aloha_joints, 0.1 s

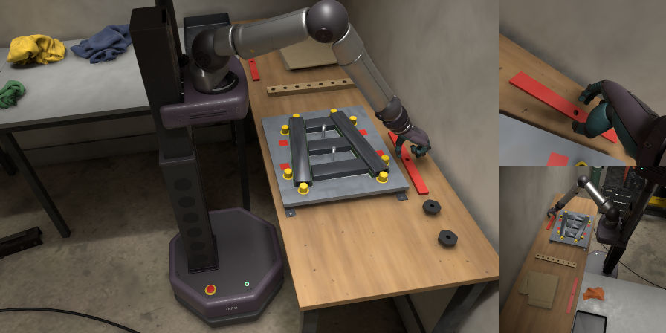R joints 31 69 18 80 34 -3 -60, 659 -163 878, 0 0 -100, 100 -7 0, 44, tips 15 17 124, 24 76 126, 6 76 125, -10 41 66, -22 39 60. Torso joints 829. Base. Camera 48 -1070 1804, 6 71 -70, 99 -14 -6
[0.544, 1.202, 0.310, 1.396, 0.592, -0.045, -1.050, 0.46, 0.015, 0.017, 0.124, 0.024, 0.076, 0.126, 0.006, 0.076, 0.125, -0.010, 0.041, 0.066, -0.022, 0.039, 0.060, 0.829, 0.000, 0.000, 0.000]

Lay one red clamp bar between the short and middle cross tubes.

[0.557, 1.257, 0.333, 1.365, 0.569, -0.067, -1.060, 0.46, 0.015, 0.017, 0.125, 0.024, 0.077, 0.126, 0.007, 0.077, 0.125, -0.010, 0.041, 0.067, -0.021, 0.039, 0.060, 0.829, 0.000, 0.000, 0.000]
